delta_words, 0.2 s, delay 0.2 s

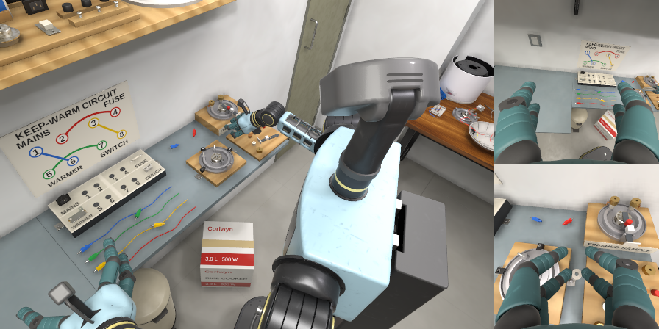R 11 861 955, -60 69 41, 56 -1 83, 23, tips 19 -20 131, 19 20 131, -19 14 130, -19 -14 129. L -207 489 183, -62 46 63, 66 -12 74, 112, tips 19 66 131, 19 -66 131, -19 -66 131, -19 66 131. Base. Camera 976, 6 75 66, 100 -8 0

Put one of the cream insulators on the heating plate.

R left 76 down 11 near 38 ccw 12 tipright 1 open 1t500500500i500500500m500496498r500504498 L left 2 B500500500
